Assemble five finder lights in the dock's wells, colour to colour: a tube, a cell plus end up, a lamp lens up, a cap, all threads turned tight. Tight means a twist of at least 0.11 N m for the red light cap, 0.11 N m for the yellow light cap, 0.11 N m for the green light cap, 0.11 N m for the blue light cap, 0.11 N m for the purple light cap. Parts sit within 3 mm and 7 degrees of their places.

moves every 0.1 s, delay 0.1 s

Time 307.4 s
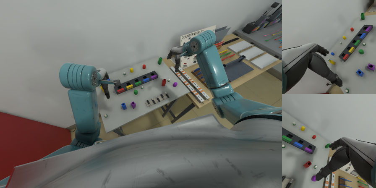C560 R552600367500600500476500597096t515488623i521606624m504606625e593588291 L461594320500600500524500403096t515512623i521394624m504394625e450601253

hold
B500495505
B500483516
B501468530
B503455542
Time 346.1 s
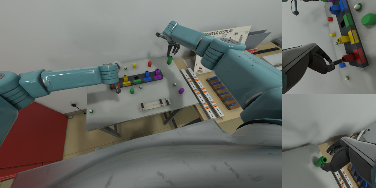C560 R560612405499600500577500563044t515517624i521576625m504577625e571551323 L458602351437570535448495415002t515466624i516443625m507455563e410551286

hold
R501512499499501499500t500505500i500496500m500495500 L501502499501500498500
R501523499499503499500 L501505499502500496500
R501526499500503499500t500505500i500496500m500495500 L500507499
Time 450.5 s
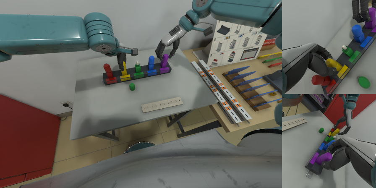C560 R535579356501600500408501461033t515523625i524571625m506571626e595525315 L480579342500600499523499403033t515477624i524429626m506429625e421520289

R500500501500444500500e444502521 L500500501500438500500e556505514
R500500500500444499500 L501500500500438501500
R500500500501445499500 L501500499500440501500
R499501500501462499500 L501500498499459500500
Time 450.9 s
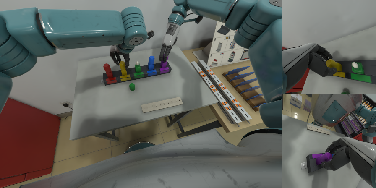C560 R535579356499600500464500407033t515523625i524571625m506571626e573527322 L480579342501600500590499456033t515477624i524429626m506429625e444525293

R500500501501484499500 L500500499500483500500
hold
hold
R500500501500500499500
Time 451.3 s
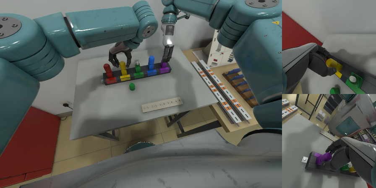C560 R535579356499600500488500401033t515523625i524571625m506571626e570527322 L480579342501600500598499481033t515477624i524429626m506429625e447526294

R500500500
hold
hold
R501500500t500505500i500496500m500495500 Lt500496500i500505500m500505500
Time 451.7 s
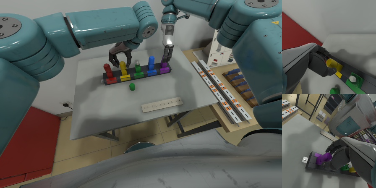C560 R535579356500600500488500401033t515523625i524571625m506571626e570527322 L480579342501600500598499480033t515477624i524429626m506429625e447526293

R501500500500501500500t500506500 Lt500495500i500506500
R501500500500502500500i500496500m500494500 Lt500495500i500506500m500505500
R500500500t500501500i500496501m500499500 Lt500499500i500506500m500506500
R500500500500501500500i500496500 L500500500499500501500t500496499i500503499m500502499
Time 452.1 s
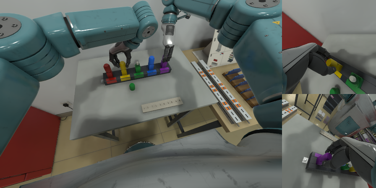C560 R535579356500600500486500401025t515527625i524567625m506567626e571527322 L480579342501600501598499480025t515474625i524434626m506434626e447526293

R500500500500503500500i500494500e502496500 L500500500499501501500t501486496i499506497m500505497
R500500500500511500500t501507498i499497499m500496498 Lt502477493i498509497m500508496
R500500500500522500500t502516496i499495498m500492497 L500499500500501500500t502476492i498511497m500510496
R501500500501537500500t502519495i498493498m500491497 L500499500500502500500i498512497
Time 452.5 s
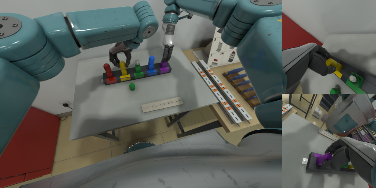C560 R535579356501600500464500407022t515528624i524565625m506566625e574526321 L480579342500600500598500479022t516471624i524435625m506435625e448525293

R501500500501551500500i498492498e550497487 L500499500500504500500e497496500
R501500500500558500500t502519494i498491497m500490496 L500500500500511500500e491492499
R501500500500560500500t503521493i498489496m499489496 L500500500500521500500
R501500500500560501500t503523492i498488496m499488495 L500500500500537500500
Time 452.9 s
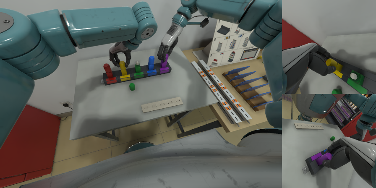C560 R535579356502600500407502463021t514529624i524565625m506566625e596524314 L480579342500600500590500457021t516471624i524435626m506435625e444523293

R501500500500559501500e545489471 L500500500500549500500
R500500499500553501500 L500500499500550500500
R500500499501547501500m500488496e522484480 L499500499499545500500
R500500500501542500500 L500500500499541500500
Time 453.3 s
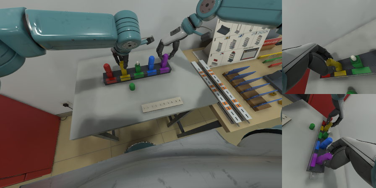C560 R535579356501600500404501528021t514529624i524565625m506566625e610519304 L480579342499600500549500413021t516471624i524435626m506435625e426521290

R500500500500540500500 L500500500500539500500e467498489
R500500499500538500500 L500500500500537500500
R500500499500538500500e502501499 L499499500499537500500e482501493
R500501500500542500500e499516505 L500500500499540499500e486501494
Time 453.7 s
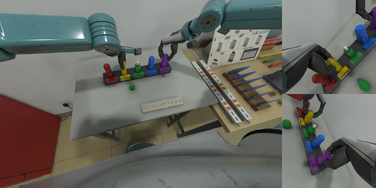C560 R535579355501600499439501579021t514529624i524565625m506566625e612515301 L480579342498600500489499401021t516471624i524435626m506435625e414520286

R501501501500546500500e491518512 L499500500500544499500
R500500501500547500500 L498500499500545499500
R499500501500545500500 L499500500500544500500
R500500500501544500500 L500499501500542500500
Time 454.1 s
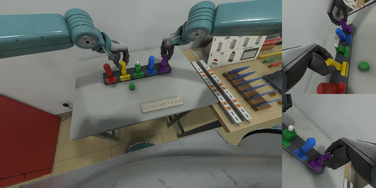C560 R535579355500600499500501600021t514529624i524565625m506566625e606519307 L480579342499600500432499427021t516471624i524435626m506435625e406523282

R500500500501543500500 L500500500500542500500e502517503
R500500500500544500500e463492519 L499500500500543500500
R500500501500545500500 L500500500500545500500
R500500501500550499500e456496517 L500501500500550501500e532516517
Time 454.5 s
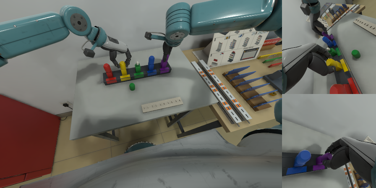C560 R535579356499600500560501580021t514529624i524565625m506566625e592516315 L480579342499600501402500480021t516471624i524435626m506435625e409531284

R500501500500554499500e452491514 L500501500500554501500t501479493i498513496
R500500500500551499500e456484508 L501500500500551500500
R500500500500544500500e462484504 L500500500500544500500
R500500500501538500500e473492502 L500500501500537501500
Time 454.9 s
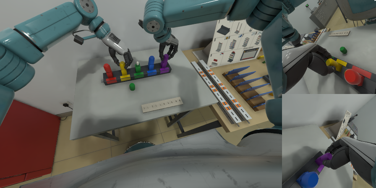C560 R535579356499600500596501529021t514529624i524565625m506566625e574512319 L480579342501600500409500541021t515471624i524435626m506435625e429533292

R500500500501524500500 L500499501501523501500
L500499500501509501500
hold
hold
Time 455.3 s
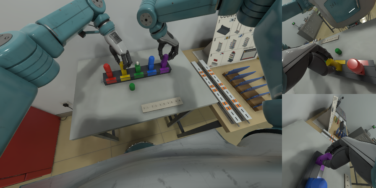C560 R535579356499600501600501509021t514529624i524565625m506566625e570511320 L480579342500600501419500559021t515471624i524435626m506435625e439532293

hold
R501500500500499500500t502512497i499494499m500494498 Lt501489497i499506498m500505498
R501500500500498500500t500501500i500499500m500499500 Lt501500500i500501500m500501500
Rt500499500i500501500m500501500 Lt500501500i500499500m500499500
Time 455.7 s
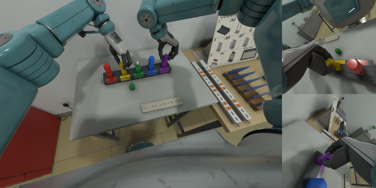C560 R535579356499600501599501510023t514527625i524566626m506566626e570511320 L480579342500600501419499559024t515473624i524434626m506434625e439532293

Rt500499500i500502500m500502500 L500500500500499500500t500501500i500498500m500498500
R500500500500497500500t500499500i500502500m500502500 L500500500500498500500t500501500i500498500m500498500
R500500500500491500500t500498500i500503500m500503500 Lt500502500i500497500m500497500
R500500500500471500500t500495500i500504500m500504500 L500500500500497500500t500503500i500496500m500496500
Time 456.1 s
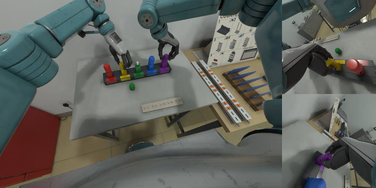C560 R535579356499600500598501521029t514526625i524569626m506569626e571511319 L480579342500600501418499557029t515475624i524431626m506431625e438532293

R500500500500452500500t501496500i500503500e528489492 L500500500500492500500i500497500m500497500
R500500500500447500500m500501500 L500500500500478500500
R500500499500451500500 L500500500500464500500
R500500500500453500500e538498486 L499500500500455500500e444499483
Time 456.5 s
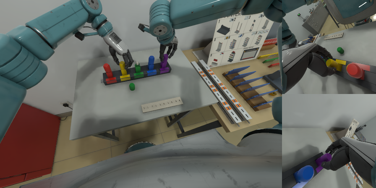C560 R535579356500600500565500576034t515522625i524571626m506571626e585508315 L480579342499600501405499531033t515477624i524429626m506429625e425534291

R500500500500451500500 L500500499500451499500
R501499499499450500500 L500499499501449499500e457480480
R501500499499453500500 L500499500501452499500
R501500500500457501500e534509481 L500499500500456499500e486484492
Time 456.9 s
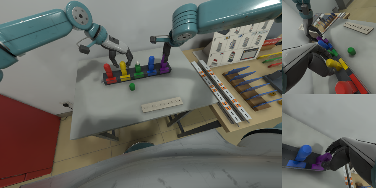C560 R535579356500600499501501600034t515522625i524571626m506571626e602510308 L480579342498600501407499462033t515477624i524429626m506429625e408527284

R500501501500459501500 L501501499500459499500e493469492
R500500501500460500500 L501500499500460499500
R501500500500460500500 L500499499500461499500e504484500
R501500500500460500500 L500500500500461499500e503511504
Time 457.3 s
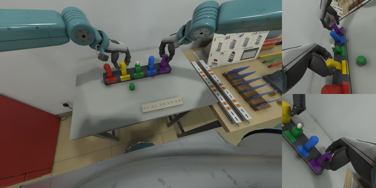C560 R535579355500600499446501584034t515522625i524571626m506571626e611514302 L480579341498600500443499418033t515477624i524429626m506429625e407517282

R500500501500461500500e506514497 L500500501500460499500
R500500501500461500500e502525504 L500499501501461500500
R500500501500461501500e499530507 L501499501501461500500e522498511
R500500500500457500500e491532513 L501500501500457500500
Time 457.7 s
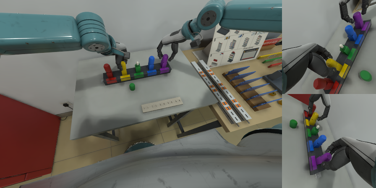C560 R535579356500600500407501536034t515522625i524571626m506571626e612522303 L480579342499600500503500400033t515477624i524429626m506429625e413519286

R500501500500451500500 L500501501500452500500
R500500500500445500500 L500500501500447500500
R500499500500441501500 L501500500500443500500e550505513
R499500500500439500500 L501500500500440500500
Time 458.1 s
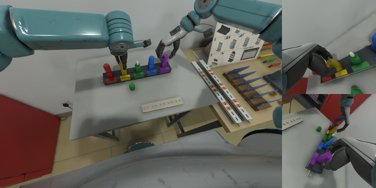C560 R535579356501600500405500468034t515522625i524571626m506571626e601530312 L480579342500600499564500424033t515477624i524429626m506429625e431520292

R499500501500439500500e441500527 L501500500500439500500
R499500500500449500500 L500501499500451500500
R499499500501472499500 L500500498500474501500
L500500499
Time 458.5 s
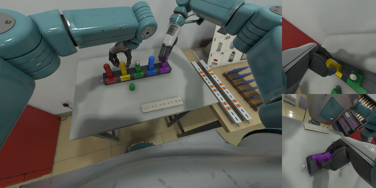C560 R535579356499600500446499416034t515522625i524571626m506571626e582530320 L480579342500600499598500480033t515477624i524429626m506429625e448525293

hold
hold
hold
hold
R500500500500501500500t500506500i500494500m501494500 L500500500501501499500t500495500i500506500m500505500
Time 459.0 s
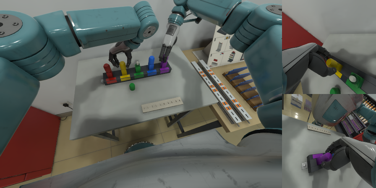C560 R535579356501600500447501416034t515522625i524571626m506571626e582530320 L480579342500600499598500480033t515477624i524429626m506429625e448525293

R499500500
R499500500500501500500t500506500i500494500m500494500 L499500501i500507500m500505500
R500500500500501500500t500501500i500496500m500498500 L500500501500501500500t500501500i500502499m500505499
R501500500500502500500t501509498i499495499m500495498 L500500500500502500500t500496499i499504499m500502499
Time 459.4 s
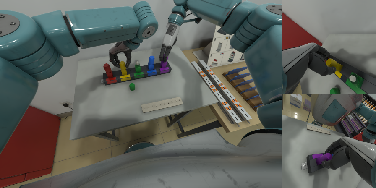C560 R535579356501600500445501416025t515526625i524566626m507566626e582530320 L480579342500600500598500479025t515474624i524434626m506434626e447525293

R500500500500504500500t501518494i498492497m499491496 L500500500500504500500t501486497i499507498m500505498
R500500500500511500500t502525492i498489496m499488495 L500500500500511500500t502477493i498511497m500508497
R500500500500521500500e521498493 L500500500500521500500t502476492i498512496m500509496
R500500500500537500500i498488496m500488495 L500500500500537500500i498513496m500510496
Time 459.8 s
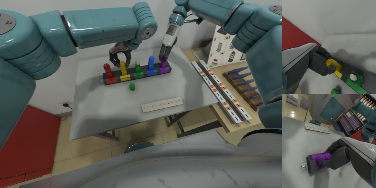C560 R535579356501600500436501423022t515528624i524565625m506565626e587530318 L480579342500600500595500468022t516472624i524434626m506435625e443524293

R500500500500551500500e549496477 L500500500500550500500t501481494i499512497m499509497
R501500500500558501500 L500500500500557500500t501484495i499511497m499507497
R501500500501558501500 L500500499499557500500t501481494i498512496m500508497
R500500500501553501500e534489474 L499500499499552500500t502479493i497513496m500509496e454498486
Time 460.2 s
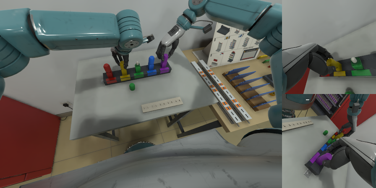C560 R535579356501600500400501495021t515528624i524564625m506565625e606528308 L480579342500600500541500409022t515472624i525434626m506436625e424521290

R500500499500547501500 L499500500500546500500t502478493i498514496
R500500499500544501500 L500500500500543500500
R500500500500543500500e509487490 L500500500499542499500t501479493i498513496m500508497e472505487
R500500500500543500500 L500500500499542499500t501483495i498511497m500506498e479500489
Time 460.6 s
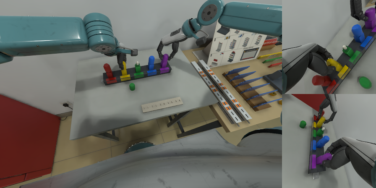C560 R535579356501600500413500550021t515528624i524564625m506565625e614523302 L480579342499600500485499401021t515472624i525435626m506436625e410522284

R500500500500543500500e497489501 L499500501500542500500
R500500500500544500500 L500500501500542500500t502481494i498512496m500508497
R500500500500544500500 L500500500500543500500t502478493i497514496m500509497
R499500501500545501500e476491517 L499500500500544500500
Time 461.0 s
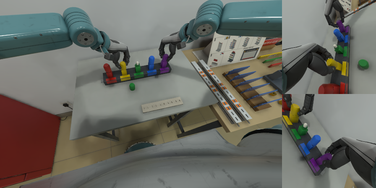C560 R535579355501600499459501591021t515528624i524564625m506565625e610520304 L480579342499600499432499427022t515472624i525435626m506436625e405525282

R499500501501545500500 L499500500500545500500e512517508
R500500500501547500500 L500500500500547500500
R500500500500552500500 L500500500500552501500
R500500501500554500500e453495522 L501501500500554501500
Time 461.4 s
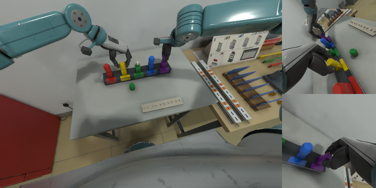C560 R535579356499600500533500594021t515528624i524564625m506565625e596517313 L480579342499600500400499494022t515472624i524434626m506436625e414533287

R500500500500549499500 L501501500500549500500
R500500500500542499500e463500513 L500500501500542500500
R500500500500535500500e469494508 L500500501500535501500
R500500500501521500500 L500500500501521501500
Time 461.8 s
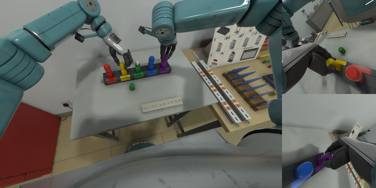C560 R534579356500600499579501561021t515528624i524564625m506565625e581515319 L480579342500600500413500549022t515472624i524435626m506436625e438533293

hold
R500499499500501500500 L498500500t502481494i498512496m500507497
Lt501485496i498510497m500506498
hold
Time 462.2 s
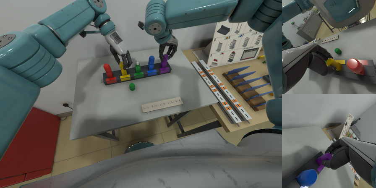C560 R534579355500600500586500551021t515528624i524564625m506565625e579514319 L480579342499600501419499559022t515472624i524435626m506436625e440532293

R500500500
Rt501517495i499492498m500492497 Lt501489497i499507498m500504498
R500500500500499500500t500505499i500498499m500498499 L500500500500499500500t500497499i500502499m500501499
Rt500499500i500501500m500501500 Lt500501500i500499500m500499500
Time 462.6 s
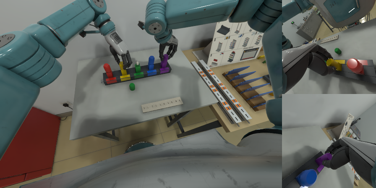C560 R534579355499600500586500551022t515528624i524565625m506565625e579514319 L480579342499600501419499559023t515473624i524434626m506435625e440532294

R500500500500499500500t500499500i500501500m500501500 L500500500500499500500t500501500i500499500m500499500
R500500500500498500500t500498500i499502500m500502500 L500500500500498500500t500501500i500498500m500498500
R500500500500496500500t500498500i500502500m500502500 L500500500500496500500t500502500i500497500m500498500
R500500500500491500500t500496500i500505500m500504500 L499500501500491500500t500504500i500495500m500495500
